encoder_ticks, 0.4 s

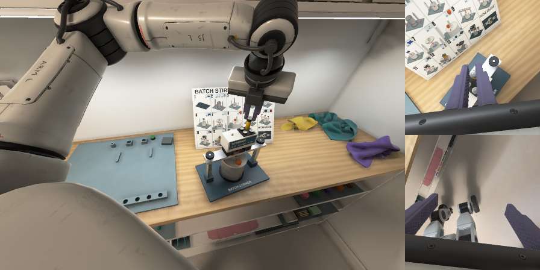R joints 116 62 -85 115 -66 110 -97, 360 -280 1129, 0 0 -100, -43 -90 0, 128. L joints 120 29 -99 103 -93 85 -100, 536 119 1129, 50 8 -86, 14 -99 -1, 13. Torso joints 380. Base. Head 33 40. Camera 141 46 1359, 64 42 -64, 54 -84 0
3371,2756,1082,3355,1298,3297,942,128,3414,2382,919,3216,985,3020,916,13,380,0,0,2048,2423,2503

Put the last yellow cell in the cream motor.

3371,2756,1082,3355,1298,3297,942,128,3404,2384,912,3227,973,3011,927,0,380,0,0,2048,2423,2503
